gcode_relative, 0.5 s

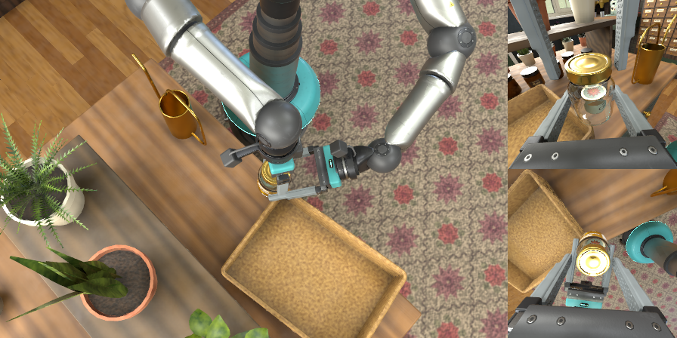R 491 -22 194, 0 5 -100, -98 -21 -1, 72. L 491 -28 134, 12 -94 -31, -99 -13 -1, 68. Camera 735 -73 985, -30 1 -95, 0 100 1

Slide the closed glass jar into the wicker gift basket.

T1 G91 G1 X-0.6 Y1.1 Z-1.2 A20.1 B4.3 C-1.9 S72.4
T2 G91 G1 X0.0 Y0.1 Z0.0 A0.0 B0.0 C0.0 S58.7
